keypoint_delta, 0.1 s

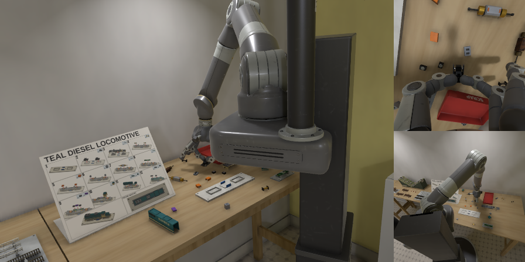R -12 542 1326, -9 99 6, -85 -11 52, 4, tips 0 -17 158, 30 108 169, 0 11 160, -30 111 168. Base. Camera 596, -3 29 96, 100 9 0

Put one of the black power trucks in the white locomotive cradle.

R540496455497499500508500499t500506497i500497502m500490495r500497501 B500500500
